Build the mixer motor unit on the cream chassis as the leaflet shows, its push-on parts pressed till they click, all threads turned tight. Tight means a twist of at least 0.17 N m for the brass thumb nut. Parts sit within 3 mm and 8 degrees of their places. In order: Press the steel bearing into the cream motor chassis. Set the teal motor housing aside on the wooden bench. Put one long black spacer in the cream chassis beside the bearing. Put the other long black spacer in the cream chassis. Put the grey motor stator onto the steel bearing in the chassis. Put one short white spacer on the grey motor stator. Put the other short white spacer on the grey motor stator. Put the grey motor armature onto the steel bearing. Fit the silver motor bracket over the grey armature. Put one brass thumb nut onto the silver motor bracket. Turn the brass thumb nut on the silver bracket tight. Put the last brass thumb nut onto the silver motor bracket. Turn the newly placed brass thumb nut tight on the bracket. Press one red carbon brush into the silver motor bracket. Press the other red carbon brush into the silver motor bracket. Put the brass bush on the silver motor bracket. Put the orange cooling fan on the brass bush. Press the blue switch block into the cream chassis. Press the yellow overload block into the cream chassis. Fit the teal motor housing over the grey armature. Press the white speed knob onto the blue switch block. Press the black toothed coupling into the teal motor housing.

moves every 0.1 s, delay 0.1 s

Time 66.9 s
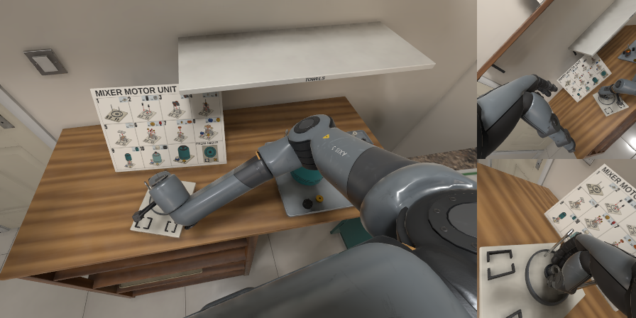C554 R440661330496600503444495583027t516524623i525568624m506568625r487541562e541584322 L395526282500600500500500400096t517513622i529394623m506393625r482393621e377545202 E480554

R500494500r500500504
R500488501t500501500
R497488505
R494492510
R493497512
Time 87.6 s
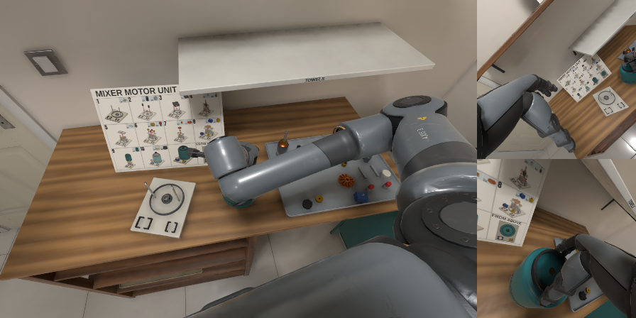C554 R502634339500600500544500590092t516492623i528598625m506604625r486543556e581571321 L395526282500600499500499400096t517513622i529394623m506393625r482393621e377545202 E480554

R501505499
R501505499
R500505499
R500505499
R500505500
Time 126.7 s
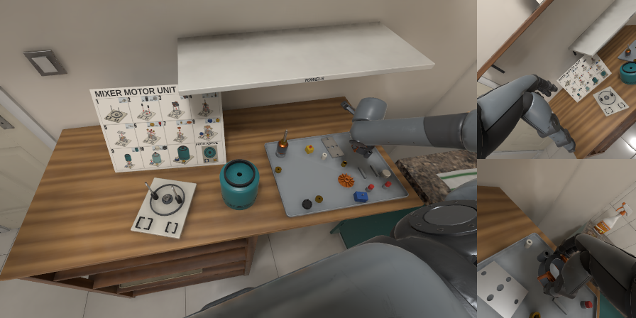C554 R614651381500600500592500540058t516510624i527584625m506586625r487541557e612552297 L395526282500600499500499400096t517513622i529394623m506393625r482393621e376545202 E480554

R450485482500491500500
R450487482500491501500
R449488481499491501500e499493501
R449487481499491500500
R449487482500490500500
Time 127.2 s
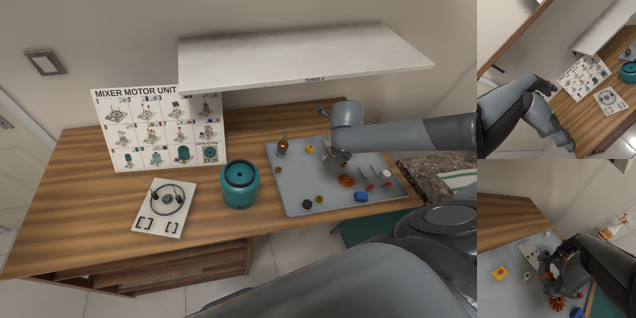C554 R587643371500600500584500554058t516510624i527584625m506586625r486542557e613546295 L395526282500600499500499400096t517513622i529394623m506393625r482393621e376545202 E480554

R449486483500490500500
R450485484500490500500
R450484485499489501500
R450483485499489501500
R449482486500489500500e489510516
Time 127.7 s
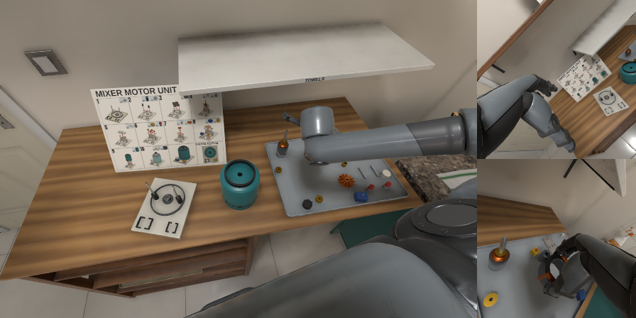C554 R561636361500600500573500569058t516510624i527584625m506586625r486542557e611549298 L395526282500600499500499400096t517513622i529394623m506393625r482393621e377545202 E480554

R450482486500489500500e487510517
R450481487500489500500e485511518
R450480487500488500500e483511519
R450480488500488500500
R450480488499488500500
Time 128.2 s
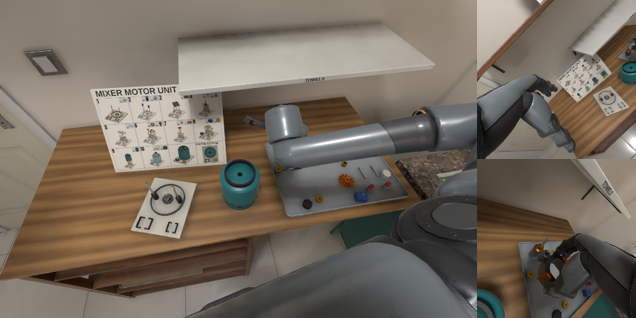C554 R534627354500600501557499582058t516510624i527584625m506586625r486542557e604555307 L395526282500600499500499400096t517513622i529394623m506393625r482393621e377545202 E480554

R450481488499488500500
R450482488500487501500e471510521
R449483487500487501500e468508521
R449485487500487500500t505538492r500501500e465507521
R449487487500486500500e462507519
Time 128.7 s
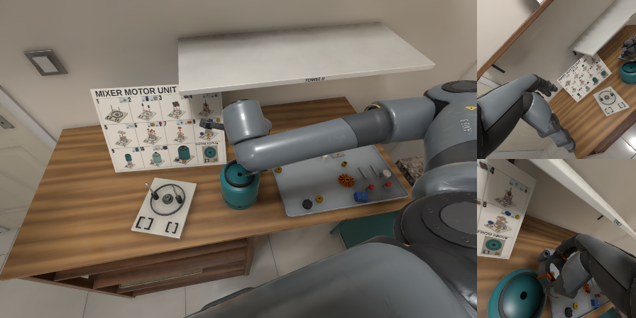C554 R507618347500600500536500593058t516510624i527584625m506586625r486542557e589561319 L395526282500600499500499400096t517513622i529394623m506393625r482393621e377545202 E480554

R449488487500486500500e461506517
R448490486500485501500e460506514
R448492486500485501500e460503512
R448494486500485501500e460500510
R448496486500485500500e459499508
